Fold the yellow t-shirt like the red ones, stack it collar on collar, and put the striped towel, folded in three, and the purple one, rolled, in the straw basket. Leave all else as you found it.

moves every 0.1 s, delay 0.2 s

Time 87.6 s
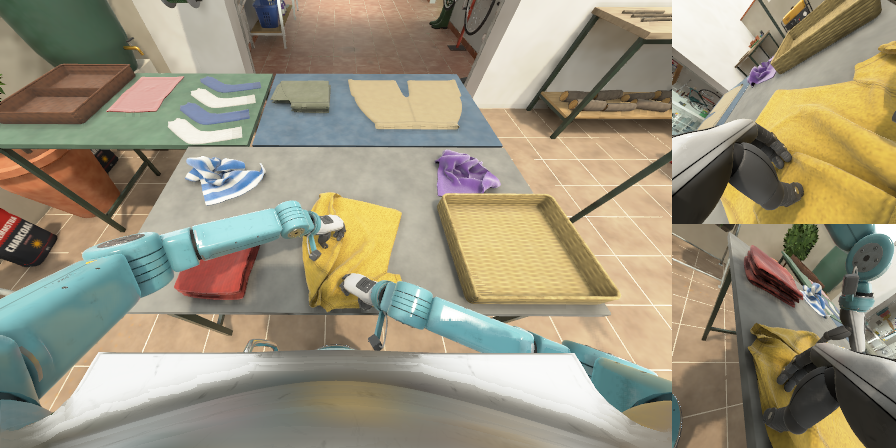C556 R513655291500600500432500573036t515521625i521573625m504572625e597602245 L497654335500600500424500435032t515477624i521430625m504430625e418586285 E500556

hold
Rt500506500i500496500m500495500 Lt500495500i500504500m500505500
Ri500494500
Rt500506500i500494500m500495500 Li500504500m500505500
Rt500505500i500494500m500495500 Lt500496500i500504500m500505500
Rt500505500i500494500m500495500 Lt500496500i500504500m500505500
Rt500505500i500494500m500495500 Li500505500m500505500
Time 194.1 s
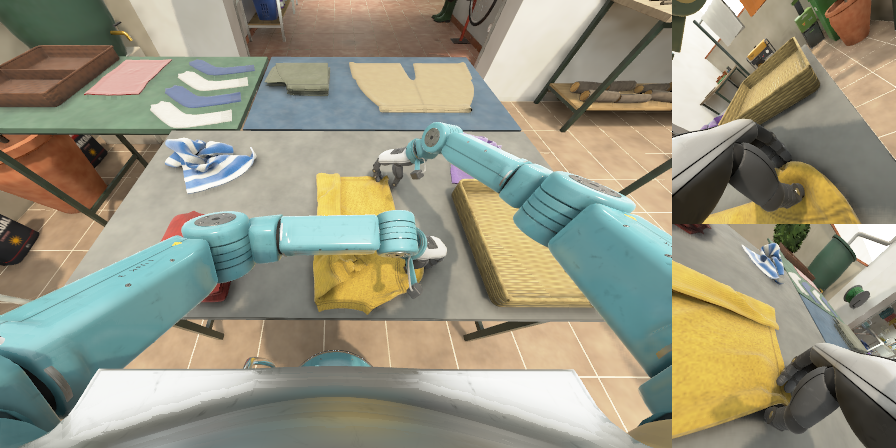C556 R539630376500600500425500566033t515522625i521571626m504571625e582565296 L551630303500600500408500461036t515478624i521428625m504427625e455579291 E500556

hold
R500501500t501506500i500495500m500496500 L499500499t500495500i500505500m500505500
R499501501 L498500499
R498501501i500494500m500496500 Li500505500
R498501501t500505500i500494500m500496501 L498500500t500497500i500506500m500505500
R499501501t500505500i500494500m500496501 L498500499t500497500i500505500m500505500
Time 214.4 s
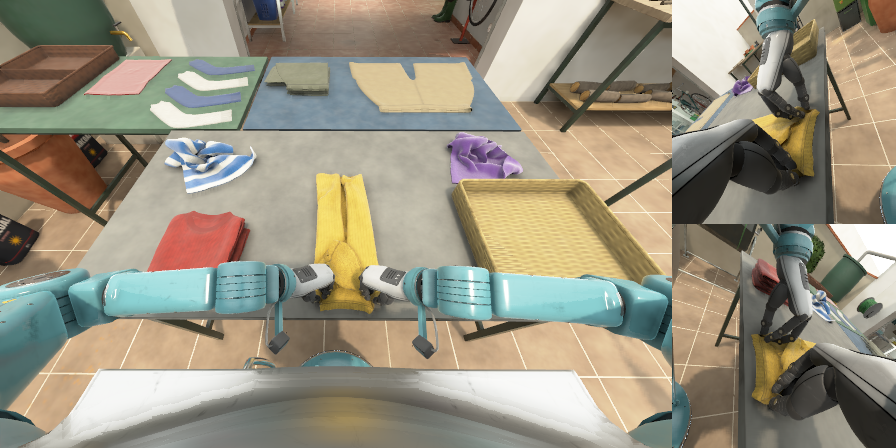C556 R521629285495600495424499564004t515537625i521555627m504557625e615578263 L491629286505600495422501438004t516462625i522446626m504440626e397585269 E500556

Rt501512496i499491497m500497499 Lt503475489i497517493m500510497
Rt503526489i497482493m501491497 Lt505463480i496526487m501515494
Rt505538480i496473487m501486494 Lt507460477i498528485m501514494
Rt506541477i495472485m501486493
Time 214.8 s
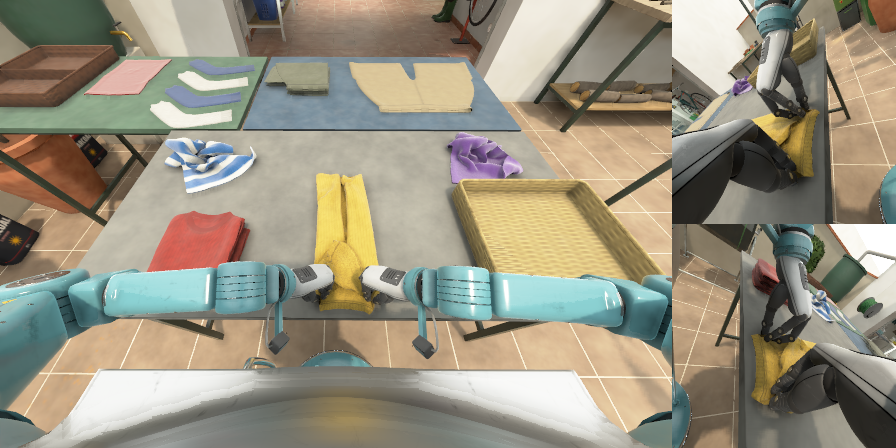C556 R521629285495600495424499564002t515538626i522553626m504557625e615578263 L491630286505600495422500438000t512460625i518447626m504443624e397585269 E500556

Ri493474486 Lt507460478m500511495
Ri495473485
L500501500
R500502500t507539478
L500502501
R500502501
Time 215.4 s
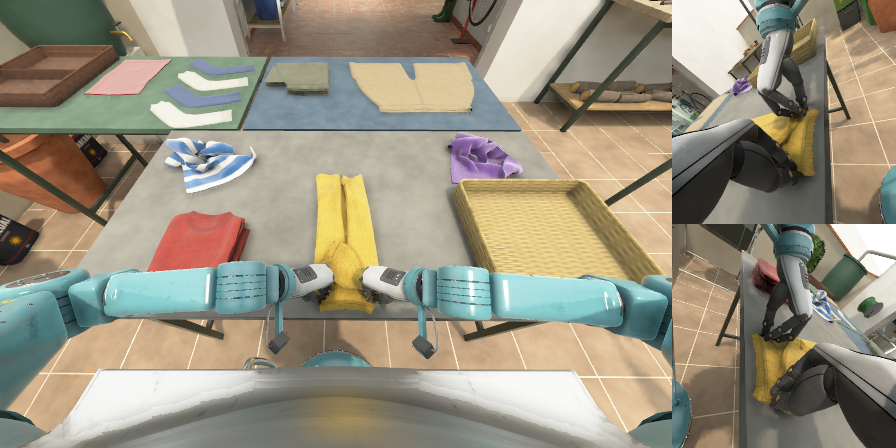C556 R521630285495600495424500564000t514541625i522551626m505554624e615578263 L491630286504600495422500438000t514460625i521448626m504444624e397585269 E500556

L500501501
hold
hold
R500502501 L500501501
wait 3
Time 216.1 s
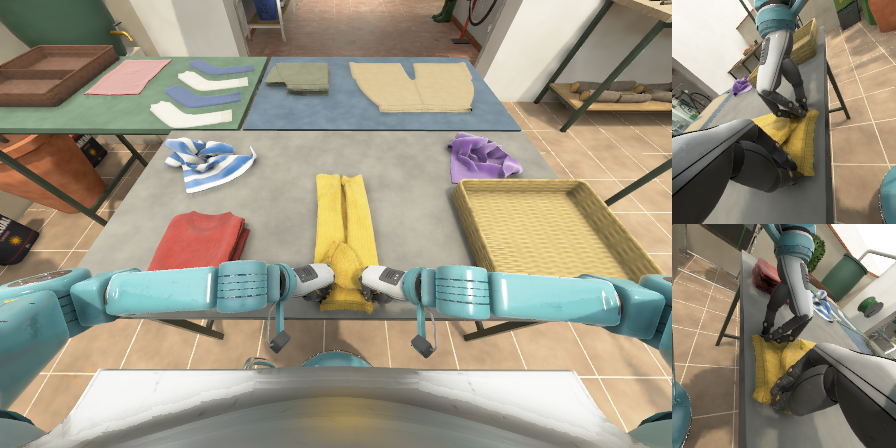C556 R521630285495600495424500565000t513541625i522551626m505554624e614578263 L492630286504600495422500438000t514460625i521448626m504445624e397585269 E500556

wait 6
R500497503 L500497503
R500491505500501500500 L500491505500499499500
R500484508501501500500 L500484508e499491509
R500479510 L499479509501499499500i497528485m500510495
R500477512501500501500 L499476512
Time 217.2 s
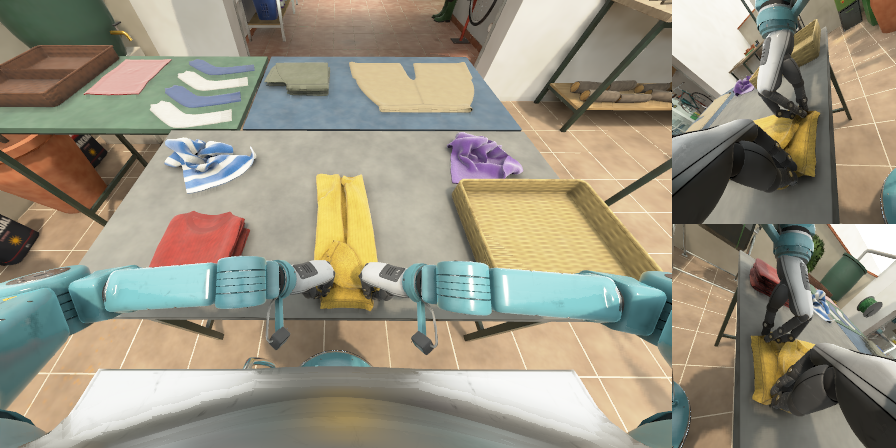C556 R520627286495600495424500565000t513541625i522551626m505554624e614577264 L492627287505600495422501437000t514460625i521448626m504446624e397585269 E500556

R500477514 L499477513
R500477515501501501500 L500477514501499499500t506460478
R500478516 L500478515i497528485
R499479517501501501500 L500480517501499499500
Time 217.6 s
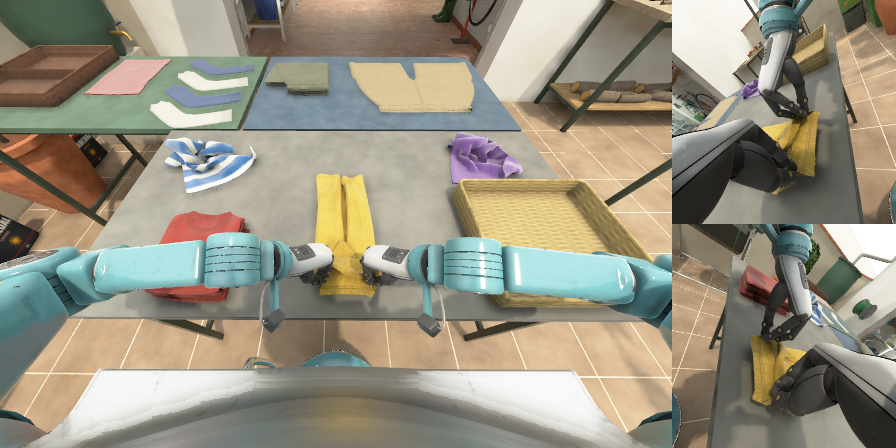C556 R520617291494600497424498565000t513541625i522551626m505554624e615573268 L491617292506600496423502437000t514460625i521448626m503447624e397580274 E500556

R499480518 L499481518
R499482519 L499481519501499499500
R499482519501500501500 L499482519
R500483520501501501500e499487509 L499483521501499499500
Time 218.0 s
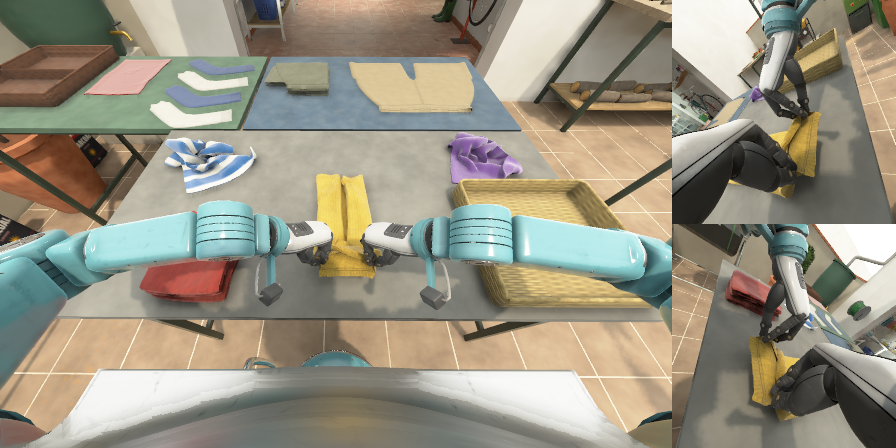C556 R520609299493600498425496566000t513541625i522551626m505554624e614569272 L491609299507600497424504436000t514460625i521448626m503447624e397575278 E500556

R500485521501501501500 L500485520
R500489518 L500488517
R500492512 L500492512
R500496506 L499496506
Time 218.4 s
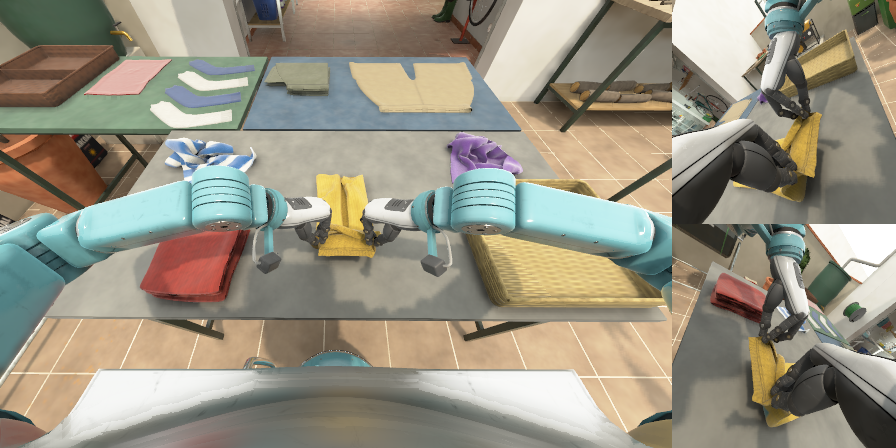C556 R520602307492600499425495566000t513541625i522551626m505554624e613564276 L491602308508600498424505435000t514460625i521448626m503447624e397571282 E500556

hold
L500500500
hold
L500500500
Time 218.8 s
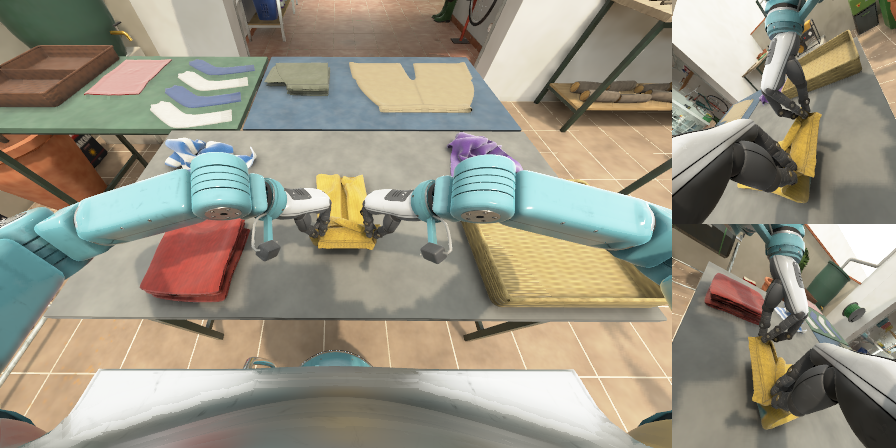C556 R520600310492600499425495566000t513541625i522551626m505554624e613563278 L491600310509600499424505435000t514460625i521448626m503447624e398569283 E500556

hold
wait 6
R500498504 L500499505
R499496510 L500496510500499500500
R498493519 L499493519
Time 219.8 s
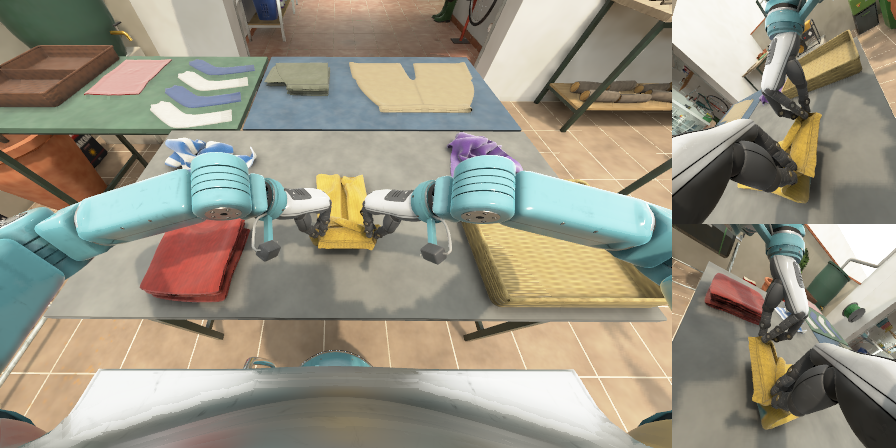C556 R520600310492600499425495566000t513541625i522551626m505554624e613563278 L491600310508600499424505435000t514460625i521448626m503447624e398569283 E500556

R498491526499501500500 L499491525e503489509
R499490531499501499500 L499490530499499501500
R499491532499501499500 L499490532498499501500
R499493533498501499500 L499493532498499501500
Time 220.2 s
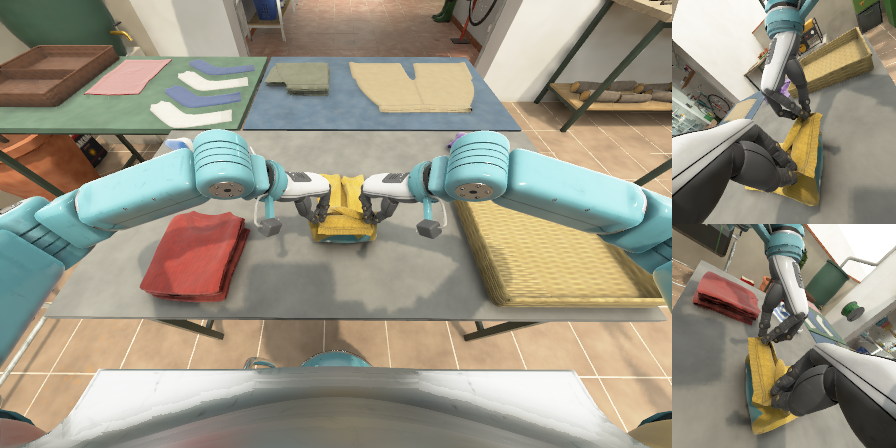C556 R519597318492600498426495567000t513541625i522551626m505554624e611561281 L491597319508600498425505434000t514460625i521448626m503447624e399567285 E500556

R498497533497501499500 L498497532497499501500
R498501534496501499500 L498502533496499501500
R498505534495501499500 L499505534495499501500
R499507533495501499500 L499507533495499501500
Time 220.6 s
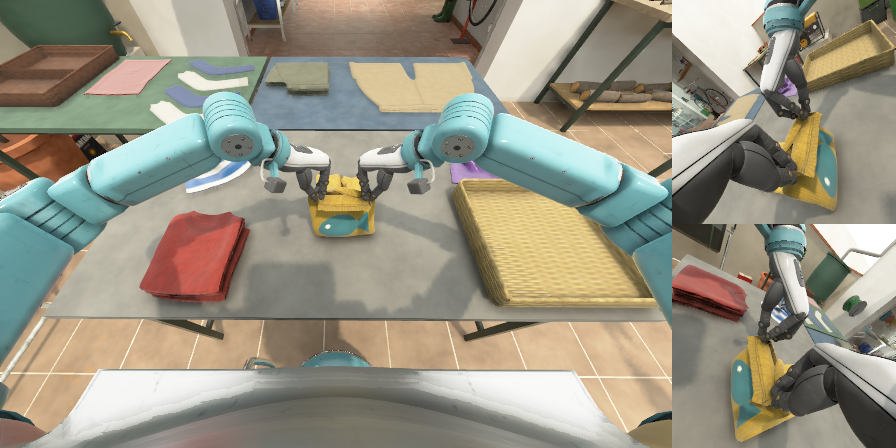C556 R518595332494600494427499568000t513541625i522551626m505554624e605559287 L490595333507600494426501433000t514459625i521448626m503447624e403563290 E500556

R499509532495501499500e480496513 L499508531495500501500
R499511529496501499500 L499511528496500501500
R499513526497500499500 L499513526497499500500
R500515525497500499500 L499515525497499500500
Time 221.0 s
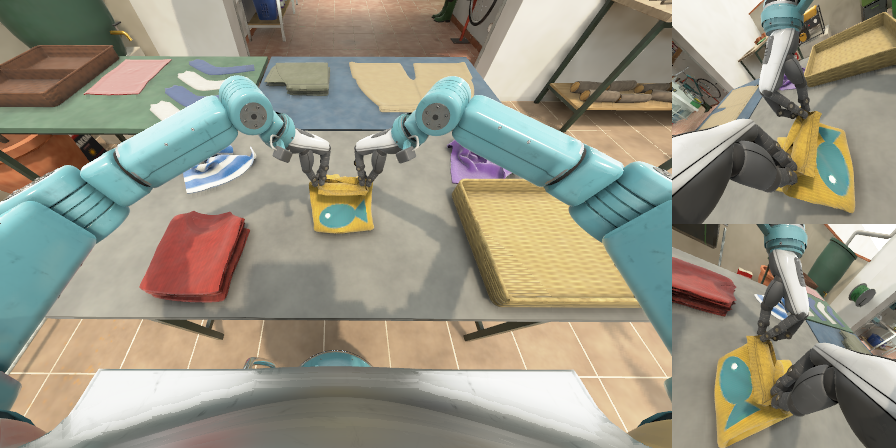C556 R518598346495599486427506568000t513541625i522551626m505554624e596558292 L489598346505599486426494433000t514459625i521448626m503447624e410562294 E500556

R500515524 L499515524497500500500
R499515523498501500500 L499515523498500500500
R499516522497500500500 L499516521498500500500
R499515519498500500500 L499516519498500500500
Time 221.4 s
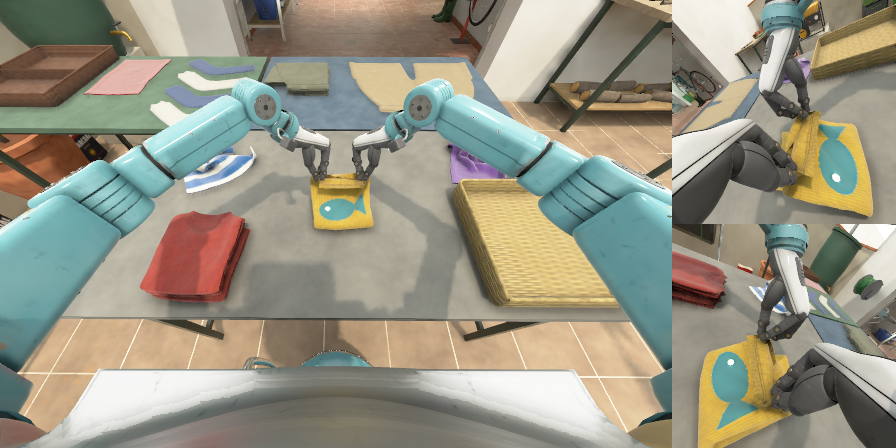C556 R518604356496598482427510568000t513541625i522551626m505554624e588559296 L489604356505598481426491433000t514459625i521448626m503447624e418562297 E500556

R500515517498500500500 L499515517498500501500
R500515515 L500515514
R500515514499500500500 L500515514499500500500
R500515514498501499500 L499515514498499500500
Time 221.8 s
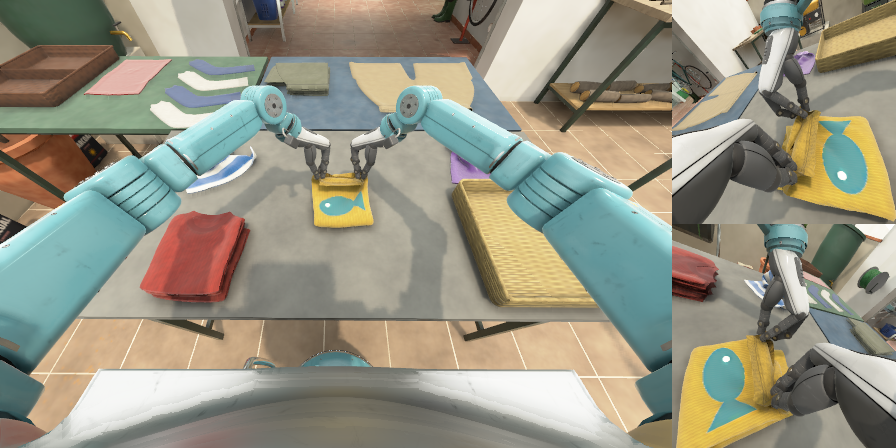C556 R517611364495597477427512567000t513541625i522551626m505554624e578560299 L489611364505597477426488433000t514459625i521448626m503447623e427562300 E500556

R500514513 L499513513498499500500
R500510510499500500500 L499510510
R500506506 L500507506
R500503503
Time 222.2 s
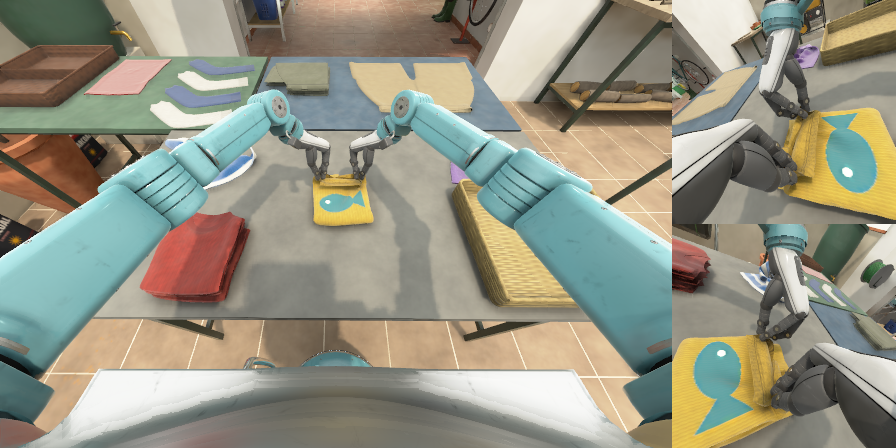C556 R517617369496597475428514567000t513541625i522551626m505554624e567560301 L489617369506597475427487433000t514459625i521448626m503447623e438560301 E500556

hold
hold
hold
hold
hold
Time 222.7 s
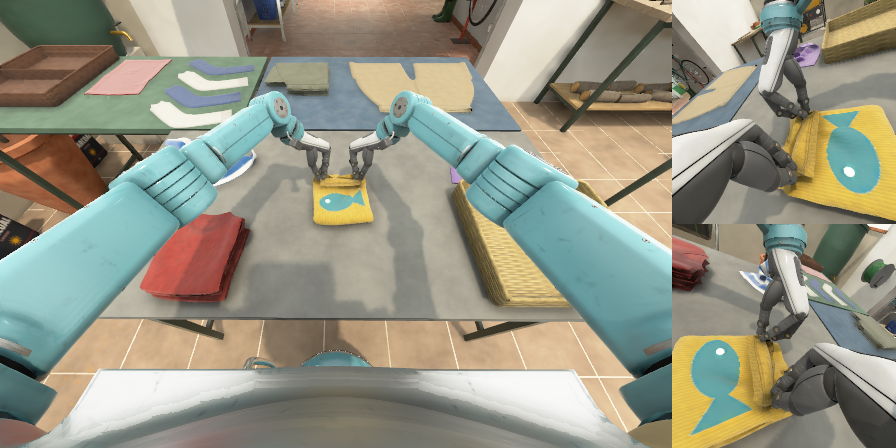C556 R517618370496597475427514567000t513541625i522551626m505554624e562559302 L489618370505597475427487433000t514459625i521448626m503447623e442559302 E500556

hold
L499500500499500500500
hold
L500500500
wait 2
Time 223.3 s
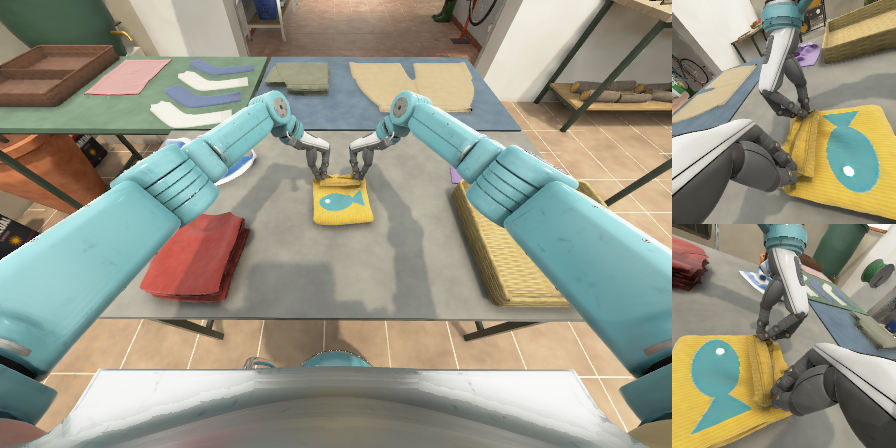C556 R517618370496597475427514567000t513541625i522551626m505554624e563559302 L489618370505596474427486433000t514459625i521448626m503447623e443559302 E500556

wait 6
Rt507537480i496473486m500489495 Lt506462479i497527486
Rt504523489i498486493m500496497 Lt504476489i498515493m501501499
Rt502499498i499505499m499508500 Lt502501498i500494500m501490501
Rt502485500i499514500m499514501 Lt501515499i500484500m501485501
Rt502482500i498520500m499514501 Lt503517500i501481500m501485501
Rt502482501i498517499m500510501 Lt501517501i501486499m500491501
Rt500493500i499507499m500503500 Lt500507501i500495499m500497501
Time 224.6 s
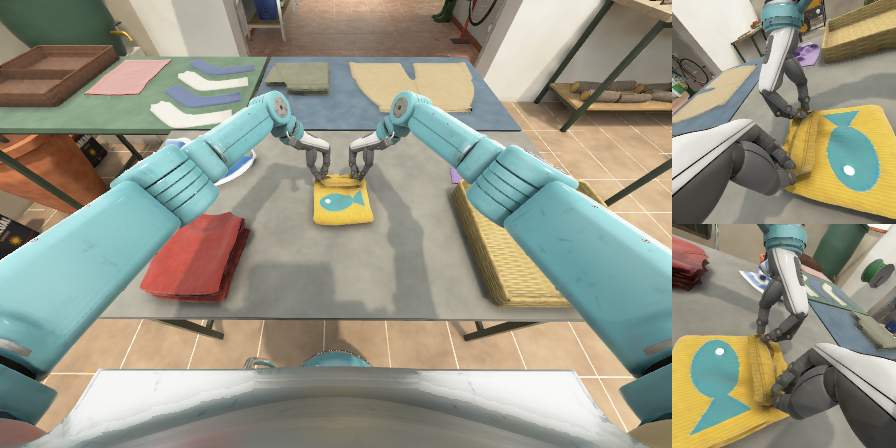C556 R517618370496597475427514567004t514539623i522556625m504561624e563559302 L488618370505596474427486433005t514461623i521443626m504440624e443559302 E500556

Rt500499500i500499500 Lt500501500i500501499
Rm500499500 Li500502500
Rm500499500
hold
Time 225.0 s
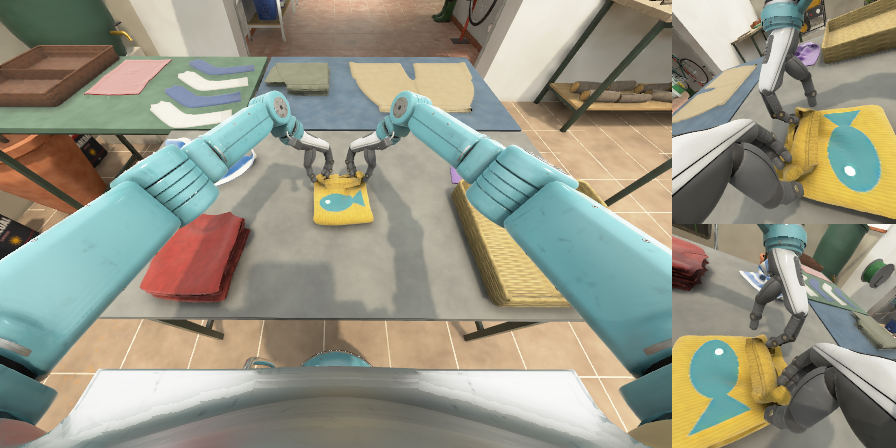C556 R517618370496597475427514567031t515524624i520570625m504569625e563559302 L488618370505596474427486433030t515476625i521430625m504431625e443559302 E500556

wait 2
R500496501 L500496501
R501492502 L499492502
R501487501502501500500 L499487501502499500500
R501485498505502499500 L499485498505498501500
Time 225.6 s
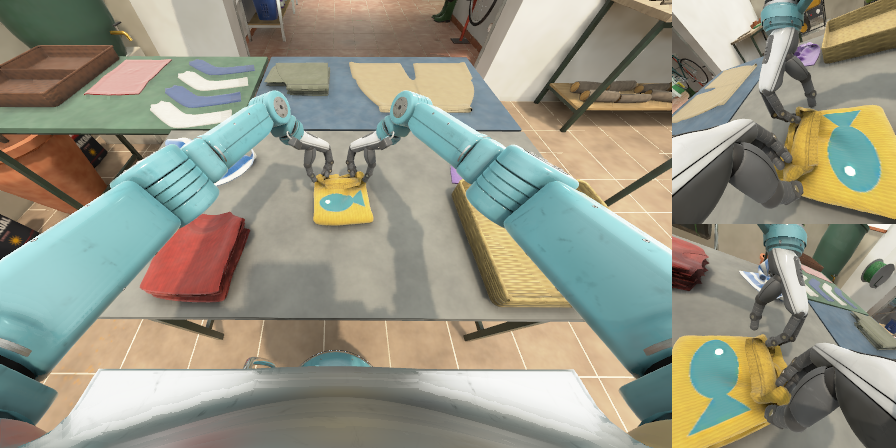C556 R517617371496597475427514567028t515525624i521568626m504569625e563558302 L488617370505596474427486433029t515475624i521432625m504431625e443558302 E500556

R501485493509503499500 L499485493509496501500
R501486489512504500500e545504491 L499486489512494501500e452508491
R500489488511504500500 L500489487512494500500
R499491490509503501500 L502492489509496500500
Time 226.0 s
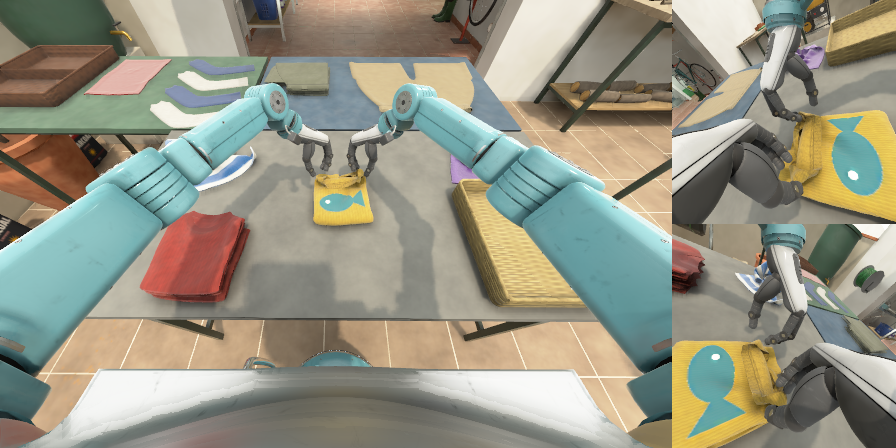C556 R518612370496598482429510570028t515525624i521568626m504569625e572559301 L488612370505598481429490430029t515475624i521432625m504431625e432561301 E500556

R499495494505501501500 L502495494505498500500
hold
L500500500
hold
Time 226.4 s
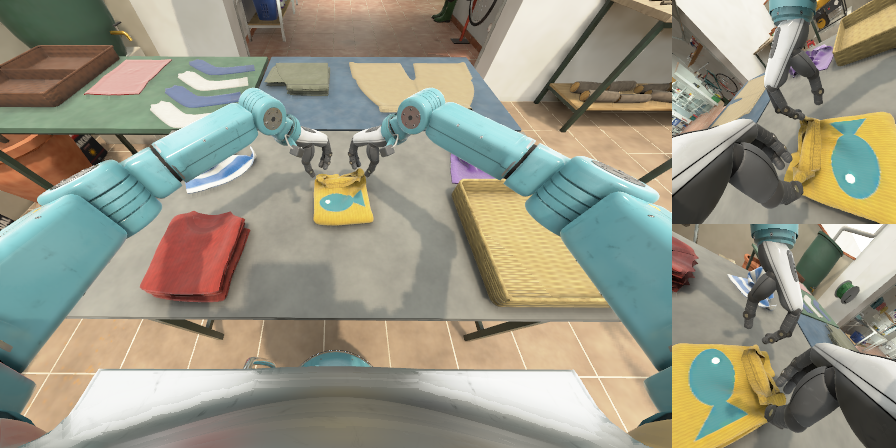C556 R518608367495600496433500574028t515525624i521568626m504569625e584560297 L488608366505600496434500425028t515475624i521432625m504431625e420562298 E500556

hold
R500502495502501501500t500502500i500497500m500498500 L501502495502499498500t500499500i500502500m500503500
R499504490504501503500t500504500i500494500m500495500 L501504490504499497500t500496500i500505500m500505500
R500507482507502505500t500504500i500494500 L501507482507498495500m500505500
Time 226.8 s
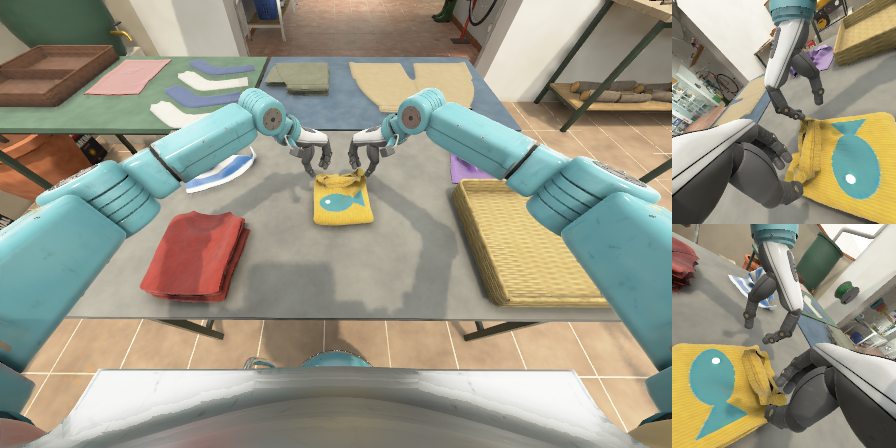C556 R518608367495600496432500574028t515525624i521568626m504569625e584560297 L488608366505600496434500425028t515475624i521432625m504431625e420562298 E500556

R499509476510503507500t500504500i500495500m500495500 L503509476510497493500t500496500i500505500m500506500
R499512475510503508500t500504500m500496500 L503512475511496492500t500496500i500504500m500504500
R498513480510503508500t500504500 L503513480510497492500
R499516487509503507500i500497499 L503516487509498493500m500502499
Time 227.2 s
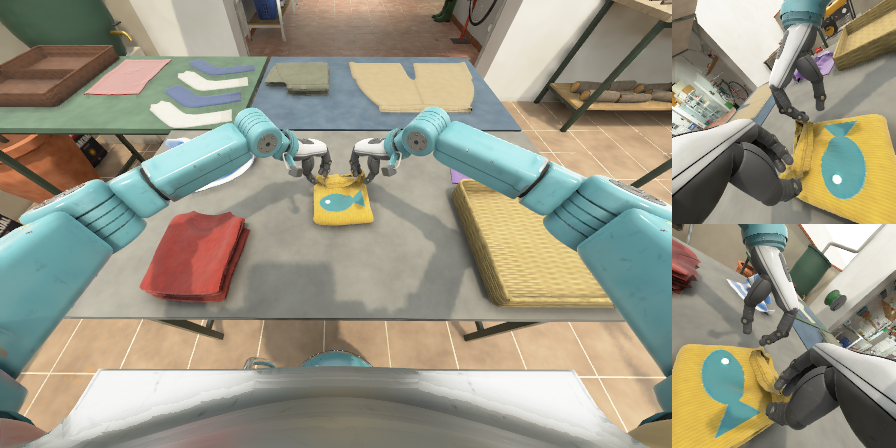C556 R517611360489599506435488575019t516529624i521562626m504564625e593565292 L489611360512599506437512423020t516471624i521436625m504437626e412568292 E500556

R499518492508502507500t500508498i500494498m500497499 L502519493508498494500t500491497i499506498m500503498
R500515499506502505500t499501500i501500500m501500500 L501517499506498495500t500499500i500501500m500501500e498515488
R500512505504502504500i500502500m500501500 L501513505504498496500t500494499i500504499m500502500e501509494
R499507512503501502500m500501500 L500508512502499498500t501492498i500505498m500502499
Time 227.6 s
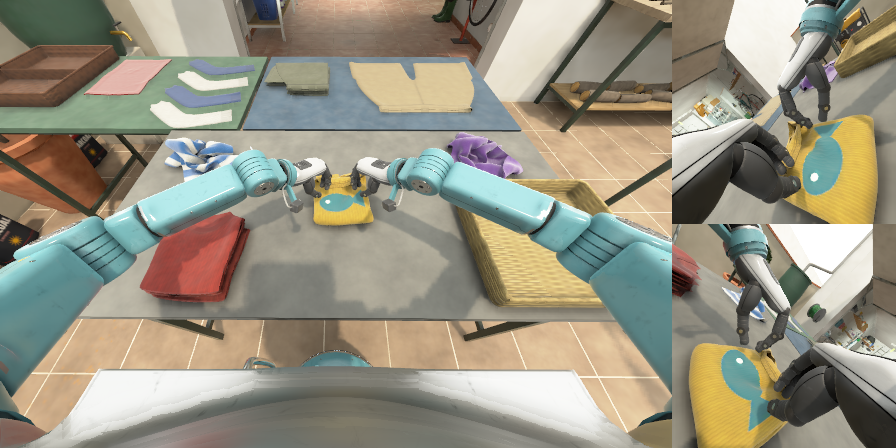C556 R516617354478596520441471575011t516533624i521559625m504561625e599574283 L491617354522596520442529424012t516467624i521440625m504440625e407578284 E500556

R500503517e493494509 L500504517t500502501i500498500m500498500
R500500521 L500500520501500500500i500496501
R500501521 L500500520t499507502i500494502
R500502520 L499500521
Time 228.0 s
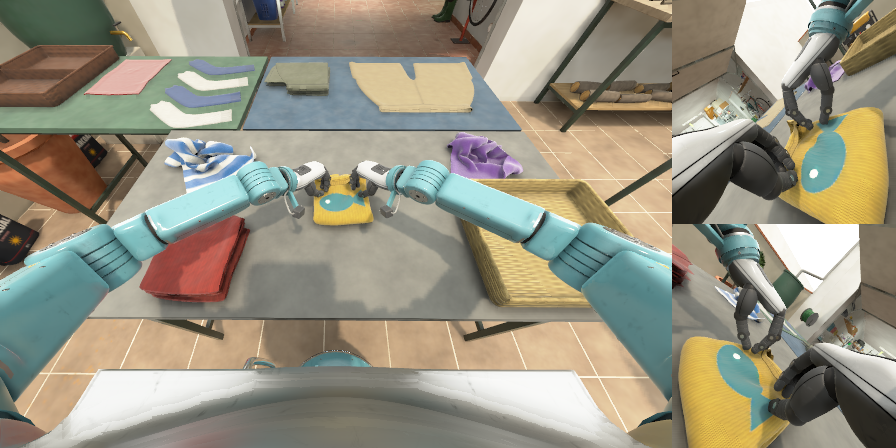C556 R516620360476594524443466575012t515533624i521560625m504561625e596575284 L491621360525594524444534424005t516462623i521443624m504441624e409579285 E500556

R500501521 L499501521
R500501521 L499501520
R500501520 L499501520
R501502520500500500500 L498502520
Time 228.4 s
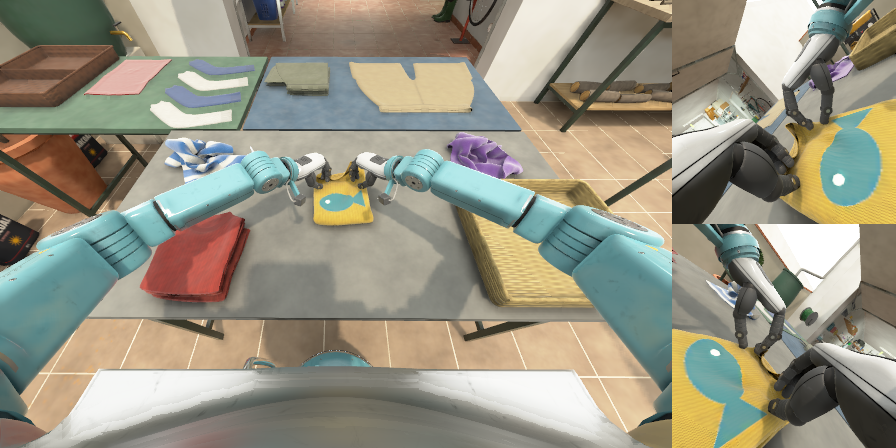C556 R516621368476594524443466575012t515533624i521561625m504561625e593572288 L490621367525594525444534424013t515467624i521439625m504439625e412576288 E500556

R501501520 L499501520
R501502520 L499501521
R501501520501500501500 L498502521
R501501521502501501500 L498502520502499499500
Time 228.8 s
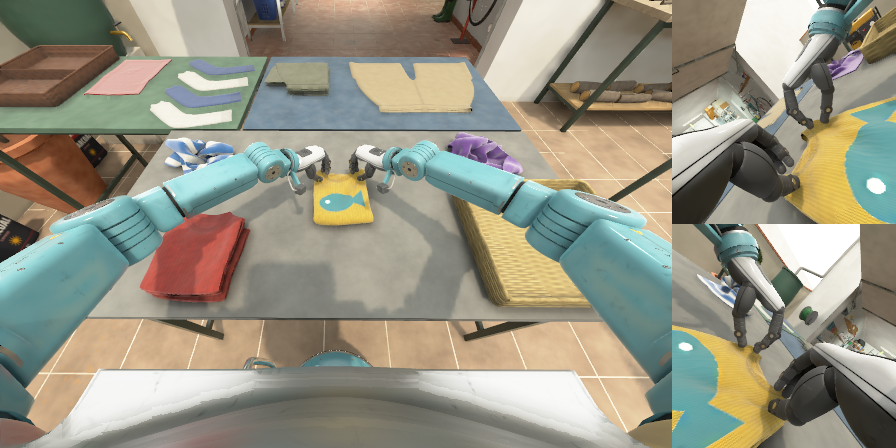C556 R516621376475594524443466575012t515533624i521561625m504561625e587569293 L490622376525594525444534424013t515467624i521439625m504439625e418572293 E500556

R501502520502501501500 L498501520503499498500
R501503520503501502500 L498502520503499498500
R501502519503501502500 L498501519503499498500
R501498515502501501500 L498497515
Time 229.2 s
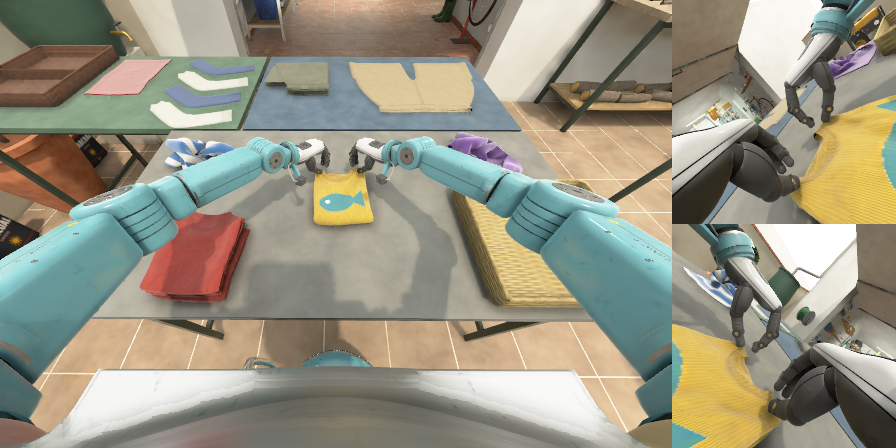C556 R517622385474593526444464574012t515533624i521561625m504561625e579568296 L489622384526593527445537425013t515467624i521439625m504439625e425570296 E500556

R501491510 L498491510501499500500
R502482504500501499500 L497482504500499501500
R503477499499501499500 L497477499499499501500e482482505
R503480497499501499500 L497480496499499501500
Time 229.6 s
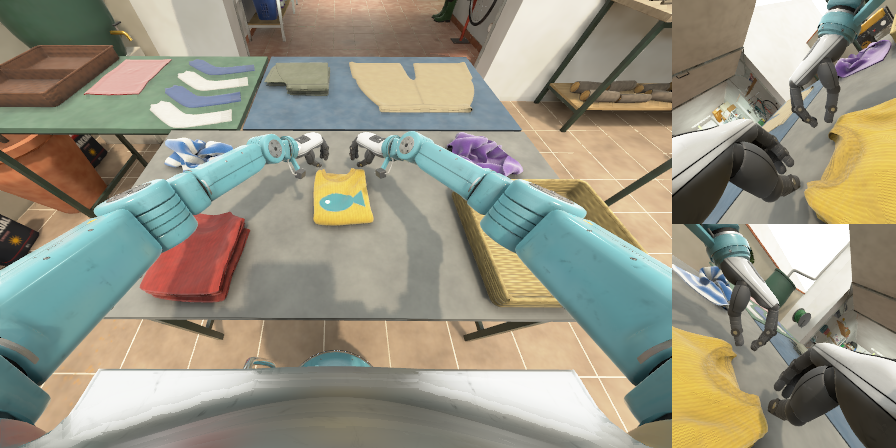C556 R517621391472592528445461574012t515533624i521561625m504561625e572569297 L489621391527592529447540425013t515467624i521439625m504439625e431569297 E500556

R502487497499501499500e511487502 L498487497
R501494499e506491502 L499494498499499500500
Re502497501
R500500500
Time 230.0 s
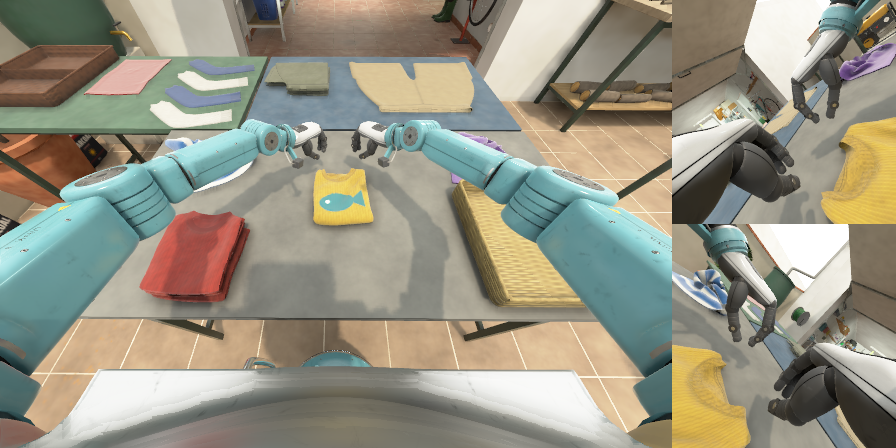C556 R518613391474593528446463575012t515533624i521561625m504561625e578563298 L487613390526592529448538424013t515467624i521439625m504439625e425563299 E500556

hold
hold
hold
R501501498500498500500t500496500i500503500m500503500 L499500499500503501500t500503500i500497500m500497500
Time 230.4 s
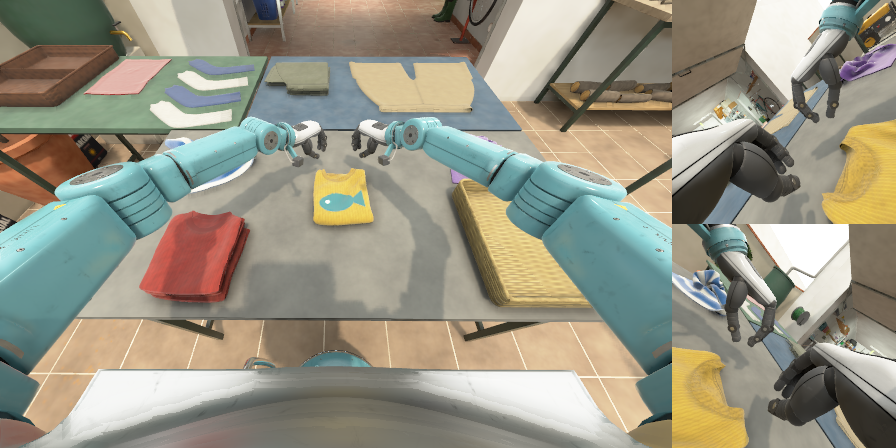C556 R518612391474593528446463575012t515533624i521561625m504561625e578562298 L487612390525592528448538423013t515467624i521439625m504439625e424563299 E500556

R501502496501495500500t500491500i500509500m500509500 L499501496501505501500t500509500i500492500m500492500
R502503492502491499500t500487500i500513500m500513500 L498503492502509501500t500513500i500487500m500487500
R503503489503488498500 L497504489503512502500t500511500
R504504488503487497500 L497504488503514502500
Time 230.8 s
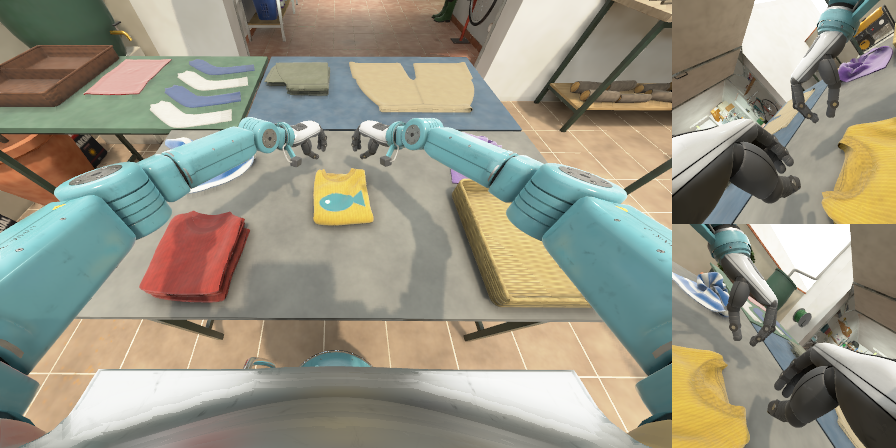C556 R518613389473592527442462572022t515528624i521566625m504566625e579564297 L487613389526592528444538426022t515472624i521435625m504434625e423564298 E500556

R504504488504486498500 L497503488503514503500
R504504488504485498500 L496504488504514503500
R504504487504485498500 L497503488504515502500
R503503487503485497500 L497504487504515502500
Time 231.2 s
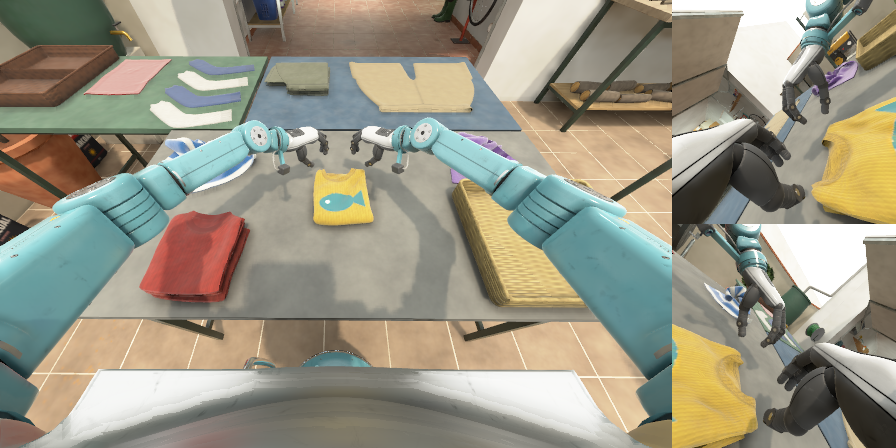C556 R520614385472592527430461560038t515520624i521574625m504574625e581567296 L486614384528592527431539439039t515480624i521426625m504426625e421567296 E500556

R503504488503486497500 L497504487504515503500
R502505489504486498500 L497506488503514503500
R502509489504486498500 L498509489503513502500
R501514490503487498500 L500514491504512502500
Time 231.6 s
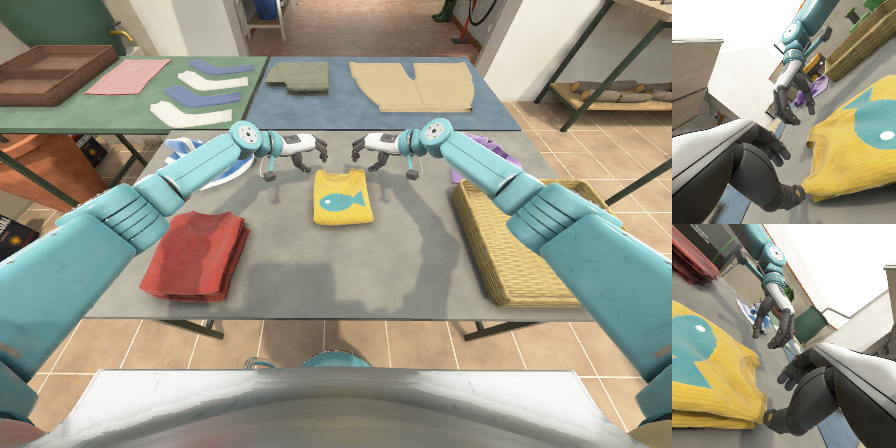C556 R521615380469592525418461541039t515520624i521574625m504574625e582570294 L485615379530592526418539457040t515480624i521426625m504426625e420570295 E500556

R499518493503489498500 L502517493504511502500
R498518495503492498500 L502518495503509502500
R498516497503495499500 L502517497502506501500
R499513498 L502513498
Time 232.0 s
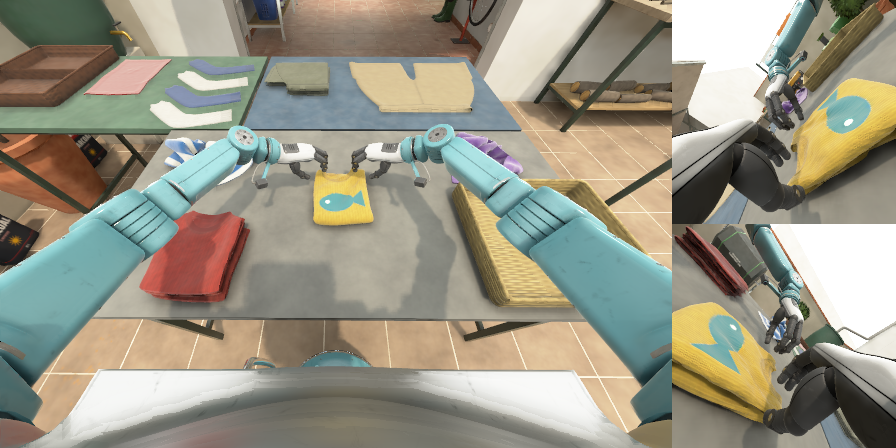C556 R521621375467591524411462523039t515520624i521574625m504574625e578572295 L485621375532591525411538475040t515480624i521426625m504426625e423573294 E500556

R498510499500499500500 L501510499
R499507500 L501507500
R499504500 L501504501
L500502501
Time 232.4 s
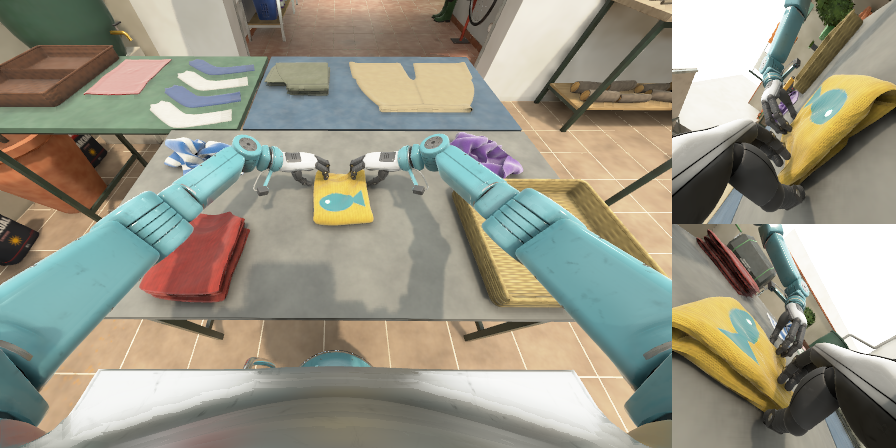C556 R521626375466591525409462518039t515520624i521574625m504574625e573573295 L485627374533591525410538480040t515480624i521426625m504426625e428574294 E500556

L500501500
Rt501499500 Lt500501500
hold
L500501500500501500500
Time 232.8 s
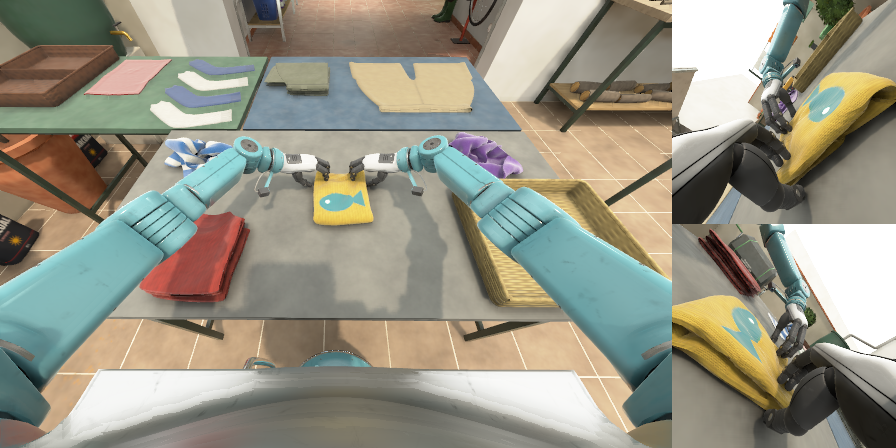C556 R520627375467591525409462517039t514520624i521574625m504574625e572573295 L485627374533591525410538480039t515480624i521426625m504426625e429574295 E500556

Rt501498500
hold
Lt500502501
R499501501t501504500i500496500m500496500 Lt500496500i500505500m500504500
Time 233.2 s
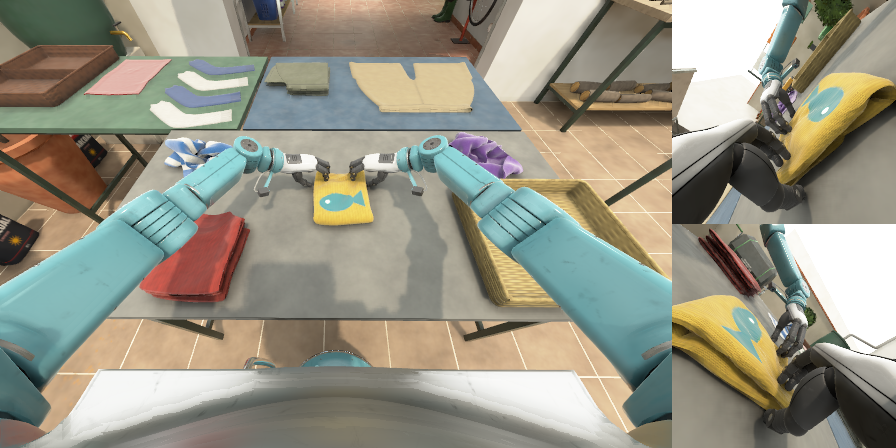C556 R520627375467591525409462517038t515520624i521574625m504574625e572573295 L485628374533591525409538481039t515480624i521426625m504426625e430574295 E500556

R499502501 L502502501
R498503501m500496500 Lt500495500i500505500m500504500
R497502501t500503500i500496500m500496500 L503502501t500496500i500505500m500504500
R497502501m500496500 L502502501i500505500m500504500
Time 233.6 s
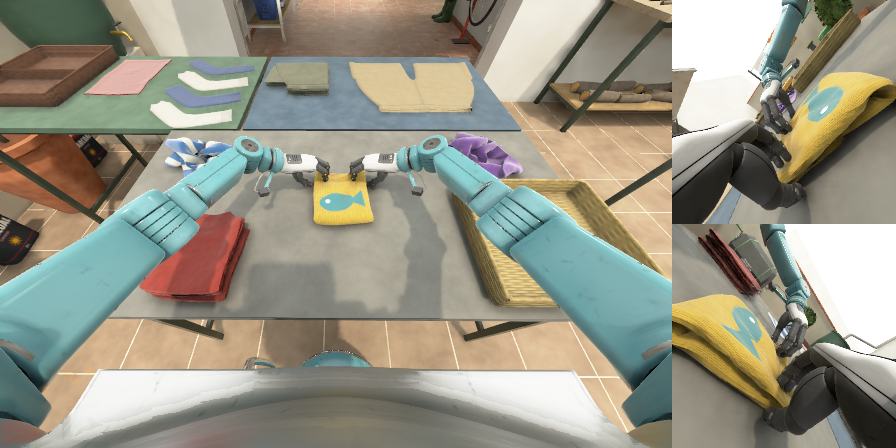C556 R520628375467591525409462517032t515523624i521571625m504571625e571572296 L486628374533591525409538481032t515477624i521430625m504429625e430574295 E500556

R497503501t500502500i500496500m500496500 L502502501t500497500i500505500m500504500
R497503501i500496500m500496500 L503502501t500497500i500505500m500504500
R497503500t500502501m500496500 L503503501t501497500i500505500m500504500
R497503500i500496500m500496500 L503503501t501497500i500505500m500504500
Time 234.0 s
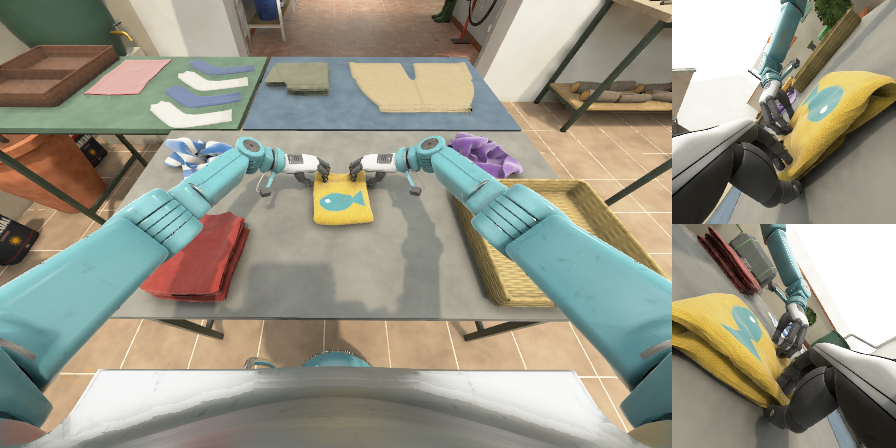C556 R519628375467591525409462517025t515527623i521567625m504567625e569572296 L487628375533591525409538481024t514473624i521435625m504433625e432574296 E500556

R497504501t501502501i500496500m500496500 L502503501t501497500i500505500m500504500
R496504501t501503500i500496500m500496500 L502503501i500506500m500504501
Rt501503500i500496500m500495500 L502503501t500497501i500506500m500504501
R497504500t501503500i500496500m500495500 L503504501i500506500m500505500
